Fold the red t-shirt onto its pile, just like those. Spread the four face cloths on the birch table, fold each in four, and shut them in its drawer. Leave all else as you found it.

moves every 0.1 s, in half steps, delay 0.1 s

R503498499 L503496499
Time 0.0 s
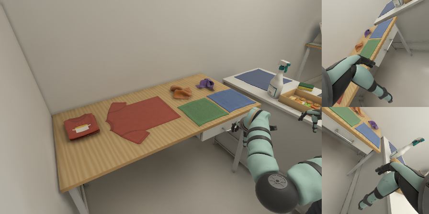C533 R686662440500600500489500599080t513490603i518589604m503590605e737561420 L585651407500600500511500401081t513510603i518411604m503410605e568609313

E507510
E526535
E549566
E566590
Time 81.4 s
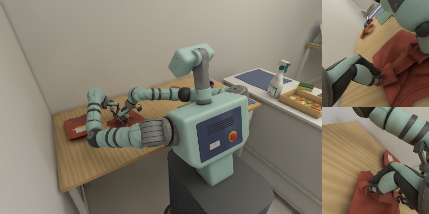C533 R439672466500600500404500473000t510528604i517538604m504541605e532638488 L421672492500600500432500426000t512469605i518458605m506456606e421648409

R506510500 L504510498
R504504498 L504504498
hold
hold
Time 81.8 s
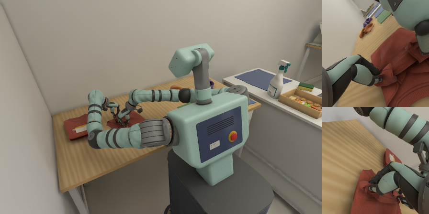C533 R439674466500600500404500473000t510528604i518538604m504541605e532640488 L421674492500600500433500426000t512469605i518458605m506456606e422649409

R500496497t507536482 L500496497
R498498496t505529487i498485492m500492495 L498496496t504471485i498516491m498509494
R497498495t503511496i500502499m500505499 L497496495t502490495i499500498m497498498
R497496495t502495500i500517501m500512500 L497496495t500507499i500485501m499488499
R498496496t503491500i500519501m501515500e491484498 L497496495t501512500i500485500m498487500
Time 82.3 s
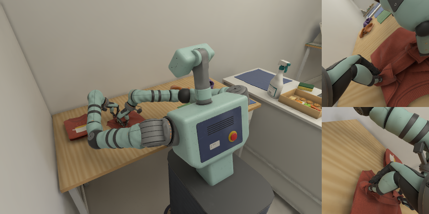C533 R438675465500600500404500473000t510528604i518539605m502542605e531640487 L420674491500600500432500426001t512468604i518456605m505454605e422649408

R498496496t502488501i500520500m502516500e493480499 L497496495t501515501i500485500m499487500
R498494496t501492500i500510500m501509500e491486495 L497496495t500509500i500493499m499494500
R498496493500500500500t500497500i500503500m500504500e490488494 L495496493t500503500i500498500m500498500
R492498491i500499500e486486488 L492496491i500501500m500501500
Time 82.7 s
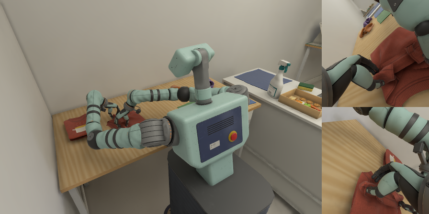C533 R437674464500600500404500473027t513520604i518560605m504559605e530636487 L419674490500600500432500426027t513480604i518440605m503441605e421649407

R488496490t500501500m500499500e482488481 L486496488
R485494487t500501500i500499500m500499500e480486475 L483496486
R482494484500500500500e479484472 L482494484
R482488484e478478470 L480490483
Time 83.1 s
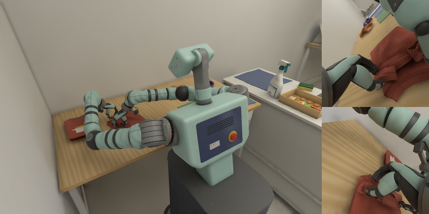C533 R434675462500600500404500473026t513520604i518559605m504559605e527633484 L416674488500600500432500426027t513480604i518441605m503441605e421648406

R488488490 L480486483
R497490495 L488488490
R503494497 L500494497499502502500
hold
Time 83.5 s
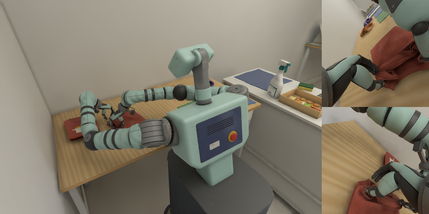C533 R430673460501600500404501473026t513520604i518559605m503559605e524630480 L411673485500600500432500426027t513480604i518441605m503441605e420647404

L503496500500500500500
hold
hold
hold
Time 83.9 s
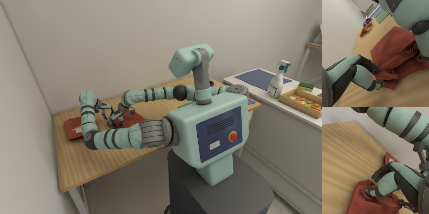C533 R430673460501600500404501473026t513520604i518559605m503559605e524630480 L411673485500600500432500427027t513480604i518441605m503441605e419647405

R504496498499500504500 L498500496
R503496497498500509500e506502511 L494502492
R500498497498500511500 L491502489500498500500
R500498494498500514500e508502512 L488502487
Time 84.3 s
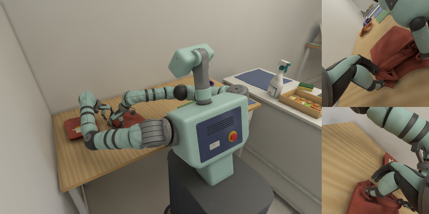C533 R430673459497600499404497473026t513520604i518559605m503559605e525630481 L410673484500600500432500427027t513480604i518441605m503441605e419647404

R498496493497500516500 L482498484
R497496492494500516500e508504512 L479496485
R494498492494500519500e506502511 L485496487
R489496491496500520500 L491492492
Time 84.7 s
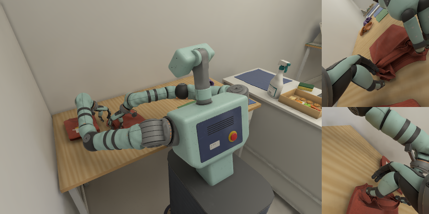C533 R428673458486599496405486474026t513520604i518559605m503559605e527630485 L406674481500600500433500426027t513480604i518441605m503441605e419647402

R489494488494500519500 L495486493
R492496488494500516500 L498480496
R495488490497500513500 L501474498
R498480496498500509500 L501472498
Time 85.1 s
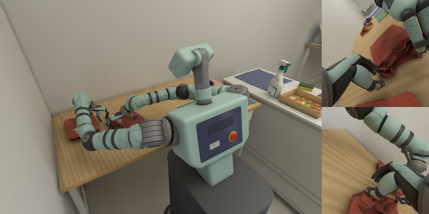C533 R425673456472596493408472475026t513520604i518559605m503559605e529632486 L404672480500600500433500426027t513480604i518441605m503441605e418645402

R501470498498500506500 L501468498
R504462498499500504500 L503468500
R504460498500500503500 L504470498
R503462497500500503500 L503474497
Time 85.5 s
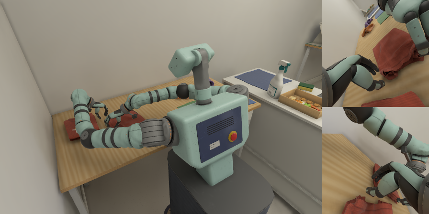C533 R424667456468594491409467475026t513520604i518559605m503559605e529631487 L404666480500600500433500426027t513480604i518441605m503441605e417642402

R504476498 L503482497
hold
L503496500
hold
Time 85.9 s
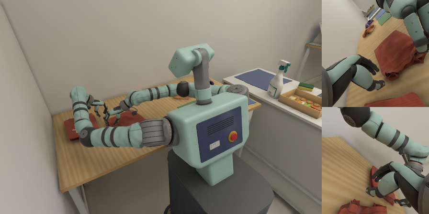C533 R424663455467594491409466475026t513520604i518559605m503559605e529629488 L404663480500600500433500426027t513480604i518441605m503441605e417640402

Rt500496500i500503500m500504500 L504496501t500503500i500497500m500496500
R511492502500506497500t500494500i500506500m500506500 L510494504t500506500i500494500m500494500
R518490507501512496500 L516492509
R519490511502514494500 L519490511
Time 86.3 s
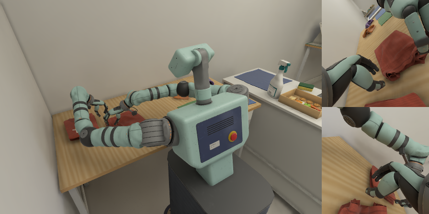C533 R424662456467594492409466477031t513518604i518561605m503561605e530628489 L404663480500600500433500426031t513482604i518439605m503439605e417640403

R522490514501516493500e507480514 L522492514
R525490514501518493500 L524492515
R525490514501520493500 L524490515
R527490515499522492500 L525490517
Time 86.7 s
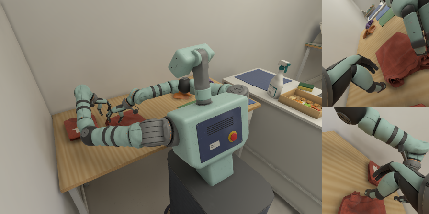C533 R429661459471596497405471488037t513514604i518565605m503564605e532624492 L408662484500600500433500426038t513486604i518435605m503436605e417640405

R530490518501522490500 L527492518
R530492518501522490500 L528494519
R528494519499524492500 L530494520
R530494520499526492500 L530494520
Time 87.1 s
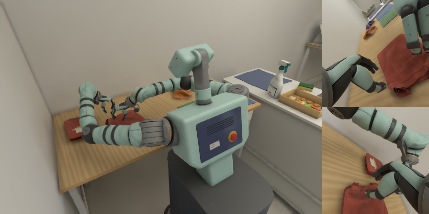C533 R434660463478597501403478505037t513514604i518565605m503564605e534620495 L414661488500600500433500426038t513486604i518435605m503436605e418640408

R531494519499526492500 L530496520
R531494519499528492500 L530496520
R531496519499528492500 L533496520
R533498520498528493500 L533496520
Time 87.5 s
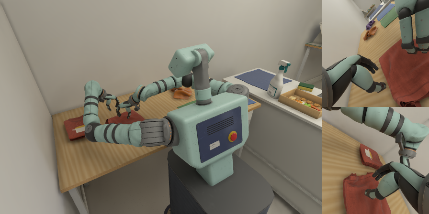C533 R441659468484599504405484525037t513514604i518565605m503564605e536617497 L420661493500600500433500426038t513486604i518435605m503436605e420641412

R533500520498528493500 L531498522
R531502519497528492500 L531500522
R530504520497528495500 L530502520
R530506520497528495500 L531506519
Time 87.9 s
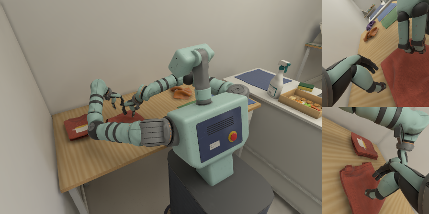C533 R448660473491599504412490546037t513514604i518565605m503564605e537614498 L427661498500600500433500426038t513486604i518435605m503436605e421641416

R530510518497528495500 L531508519
R528512516497526495500 L527508518
R527512518497526495500 L527510518
R527512518498526496500 L527512518
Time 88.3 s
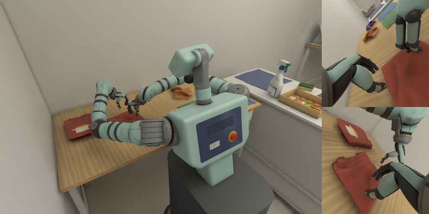C533 R454663477495600503423494563037t513514604i518565605m503564605e539613499 L433663503500600500433500426038t513486604i518435605m503436605e424643419

R525512517498524496500 L525512517
R524514515497522497500 L524512515
R522514514497522497500 L525512514
R522514511498520499500 L522512511
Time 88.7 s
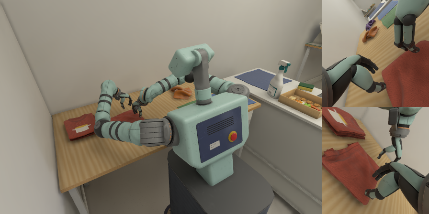C533 R459666481498600502436497577037t513514604i518565605m503564605e539612500 L438667507500600500433500426038t513486604i518435605m503436605e426645423

R519512511498518499500 L519510511
R518512510498516499500 L518508510
R515508507498514499500 L515508507
R510504504 L510504504
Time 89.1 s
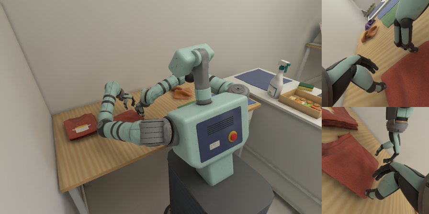C533 R463670484499600500448499585037t513514604i518565605m503564605e540612500 L442670510500600500433500426038t513486604i518435605m503436605e428647425

hold
hold
hold
R503502500 L501502498
R503510500500498500500 L500508497
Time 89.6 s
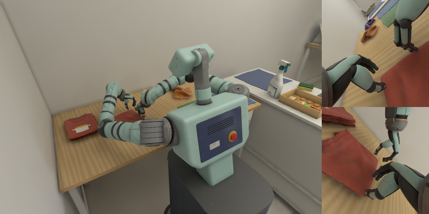C533 R464671485500600500451500587037t513514604i518565605m503564605e540612501 L443671510500600500433500426038t513486604i518435605m503436605e429647425

R501514498500496500500 L501514496
R500516500 L500516494500502500500
R502518501502496501500 L500518494
R503518500 L500516494502500501500e511518499
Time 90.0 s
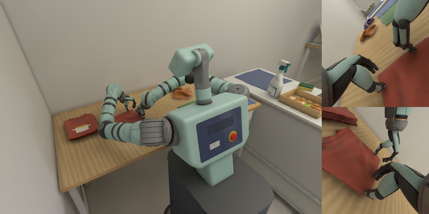C533 R464674485500600500449500586037t513514604i518565605m503564605e540615501 L442675510500600500432500427038t513486604i518435605m503436605e429649424

R503514500500496500500 L501514496e510516501
R501510498 L501510496
R503506500 L503506497
R503500500
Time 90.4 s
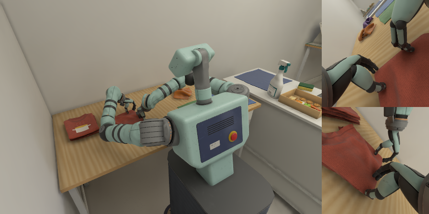C533 R463678485500600500447500585037t513514604i518565605m503564605e540618501 L442678509500600501432500427038t513486604i518435605m503436605e430652423

hold
hold
L501498498
R503498500 L501500498
R503500500
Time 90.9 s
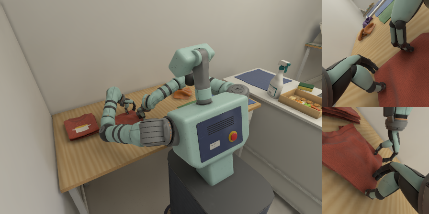C533 R464679485500600500447500585037t513514604i518565605m503564605e540618501 L442679509500600501432500427038t513486604i518435605m503436605e430653423

L503500500
L503502500
R501498498 L501502498
R501500498 L503500497
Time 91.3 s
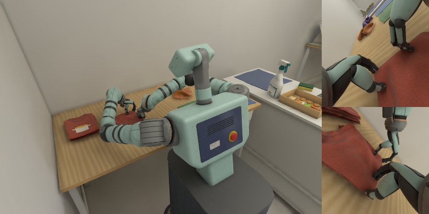C533 R464679485500600500447500585037t513514604i518565605m503564605e540618501 L442680509500600501432500427038t513486604i518435605m503436605e430653423

L504500498
L503500500
hold
hold
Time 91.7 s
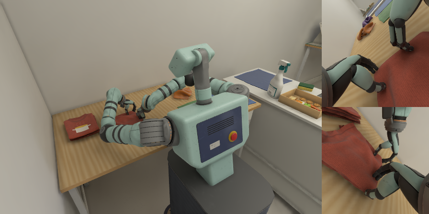C533 R463680485500600500447500585037t513514604i518565605m503564605e540618501 L442681509500600500432500427038t513486604i518435605m503436605e430653423

hold
R503498500 Lt500500501
hold
R503500500502500501500 L501500498499500502500
R504502498504500501500 L501502498497500503500
R503504497504500501500 L503500500496500505500
R501504498503500503500 L503500500495500503500
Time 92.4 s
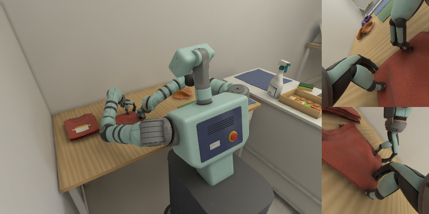C533 R464680485500600502447498585037t513514604i518565605m503564605e540619501 L442681509498600499432498427037t513485605i518435605m503436605e431653423

R503504500503500503500 L503502500495500503500
R503506500503500503500 L503502500496500505500t500501499
R501506498503500503500
R501502498m500501501 L501500498499500502500m500499501
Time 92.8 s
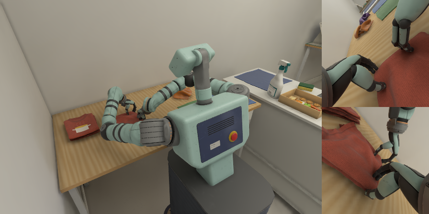C533 R464682485497600505447494585037t513514604i518565605m503564605e539619500 L442681509496600496432494427037t513486605i518436605m503436605e431652425

L501502498
hold
Ri500500501
Lm501499501
hold
R503502500 Lt500501501
Li500499501m500498501
Rt500505500i500493499m500495500 Lt500496500i500504500m500505500
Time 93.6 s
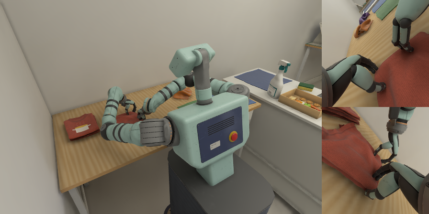C533 R464681485497600506447494584037t513514604i518564606m503564605e539619500 L442681509495600496432494427038t513486604i518436605m504436605e431652425

R500502503 L500502497t500495500i500505500
R499502504m500495500 L498500496t500495500i500506500m500505500
R500500503t500504500i500495500m500495500 L497500495t500495500i500505500m500505500
R500500503t500504500i500496500m500495500 Lt500495500i500505500m500505500
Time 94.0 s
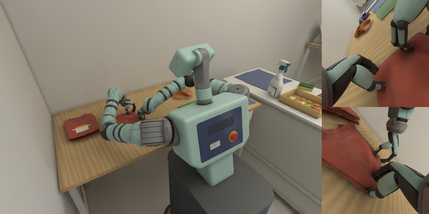C533 R463681486497600506447494584029t513518604i517559605m503560605e539620500 L441681509495600495432493427030t513483605i518440606m504441605e431652425

R500502503i500496500 L498500496t500495500i500506500m500505500
R500502503t500504500i500495500m500495500 L498502496t500495500i500506500m500505500
R500502503t500504500i500495500m500495500 L498502496t500494500i500506500m500505500
R500502503t500505500i500495500 L497502495t500494499i500507499m500505500
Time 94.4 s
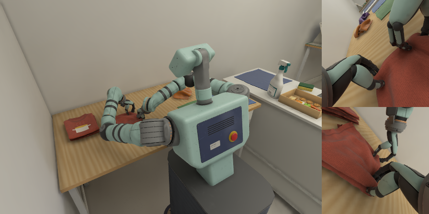C533 R463681487497600506447494584021t513521605i517555605m503555605e540620501 L441681508495600495432493427021t513479605i518445606m504446605e430652424

R499502504t500505500i500494500m500495500 L497502495t500494499i500507499m500505500
R499504504t500505500i500494500m500495500 L500502494t500494499i500507499m500505500
R500504503t500506500i500494500m500495500 L500502494i500506500m500505500
R500504500t500507500i500493500m500495500 Lt500495500i500506500m500505500
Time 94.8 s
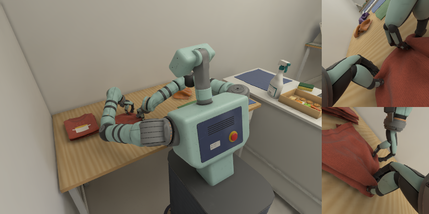C533 R462681488497600506447494584014t513524605i517550606m503551605e540620501 L440681507495600495432493427013t513476605i518450606m504451605e430652423

R500504500t500508499i500493499m500494499 Lt500494500i500507500m500506500
Rt500503499i500492499m500494500 Lt500499499i500509498m500506499
Ri500491498m500494500 Lt500499499i500504498m500507499
Ri500497499m500494500 Lm500508499
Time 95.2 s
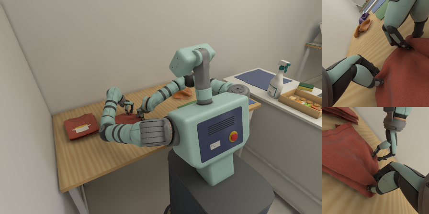C533 R462681488497600506447494585008t513525605i518546606m503546606e540620500 L440681507495600495432493427009t513476605i518454607m504455606e430652423

Rt500511497i499494497m500497498 Lt501491498i499506498m500503498
Rt502525492i498487494m501493496 Lt502477493i498515495m500506496
Rt504536483i498480489m501490493 Lt504466486i497522490m501509493
Rt505538481i497479488m501489494 Lt504464483i497524487m501511493
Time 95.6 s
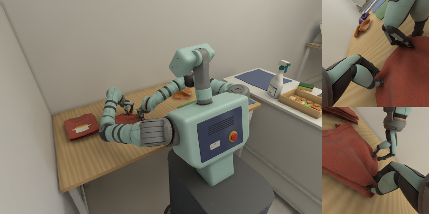C533 R462681488497600505447494584003t513526605i520540605m504543605e539620500 L440681507495600495432493427005t513475605i518456606m504458606e430652423

Rt504538480i494481489 Lt504465482
R503502500i496478488 Li497523487m499512493
Ri497477487m501489494 Lt504465482i497524487
hold
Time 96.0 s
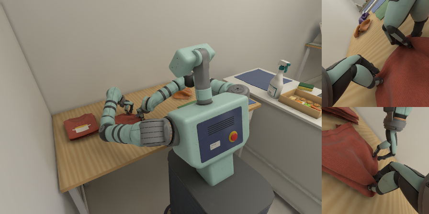C533 R462681488497600505447494584002t513528605i518542605m503543605e539620500 L440681507495600495432493427003t513473604i518457606m502458605e430652423

Rt505537481 Lt504464482i497525486m502512494
Li497525486
Lm502513493
hold
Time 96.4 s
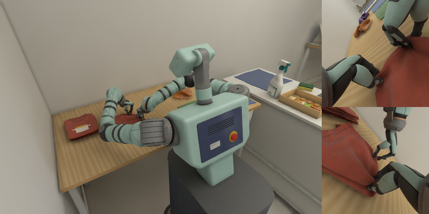C533 R462681488497600505447494585001t513528605i518542605m507543605e540620500 L440681507495600495432493427003t513473605i518457606m504458606e430652423

hold
R503494497498498499500 L498496499503500497500t504463481
R501486496497498497500 L497488497504500495500
R500480494496498499500 L497480497507500495500
R499472492496498499500 L497472497507500495500
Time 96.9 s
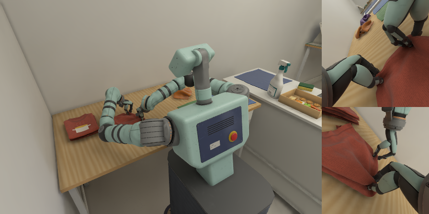C533 R461680488498600504446496584001t513528605i518542605m507543605e540619501 L439680507498600497432496427003t513473605i518457606m503458606e429652422

R501468490498496499500 L498468496504500495500
R498466490500496500500 L497466495
R494468489499496502500 L495468493500498500500
R492470488500494500500 L492468493
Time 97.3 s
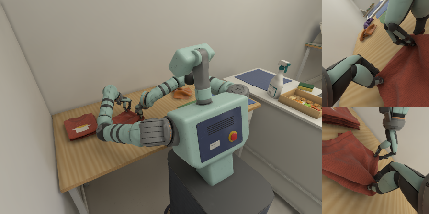C533 R460673486498600502444497583001t513528605i518542605m507543605e539616500 L438674506500600500432500426003t513473605i518457606m503458606e428650421

R492472488500494500500 L492470493500498500500
R492474488500496500500 L494472492500496500500
R492478488500496500500 L492476491
R494482489500496500500 L494480492500498500500
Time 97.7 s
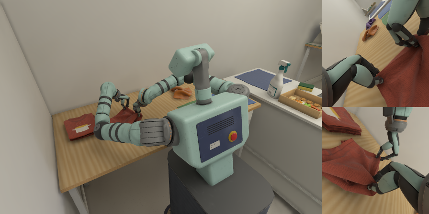C533 R458668483498600502441497580001t513528605i518542605m507543605e538613499 L436668505500600500434500425003t513473605i518457606m503458606e426647420

R497488492 L498488496
L501494498
hold
hold
hold
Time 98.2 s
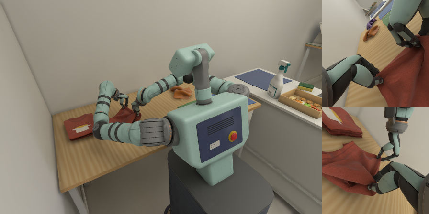C533 R457666482498600502440497580001t513528605i518542605m507543605e537612498 L435666504500600500435500424003t513473605i518457606m503458606e425645419

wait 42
R501486498501498498500 L501486498503500497500
R500476497504496495500 L500476497505500497500
R498472496505494494500 L498472496507498495500
R500470497505494494500 L498470496505498494500
